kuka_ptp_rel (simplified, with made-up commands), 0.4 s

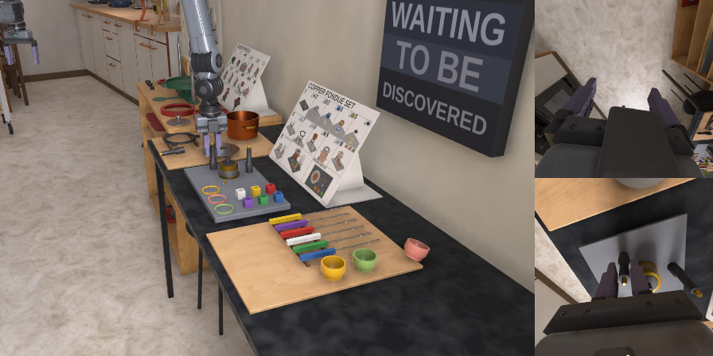R joints 30 76 -120 73 0 5 -127, 90 -630 82, 0 -1 -100, 70 -71 0, 24. L joints -38 -7 14 134 35 -97 -20, 181 349 261, 0 0 -100, 50 -87 0, 94. Torso joints 647. Base. Camera -1086 -1457 633, 80 43 -41, 47 -88 1

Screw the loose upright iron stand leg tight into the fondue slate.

R: PTP_REL {A1 2.18, A2 -0.31, A3 -3.28, A4 0.00, A5 1.17, A6 0.00, A7 -23.94}
R: GRIP(8.4)
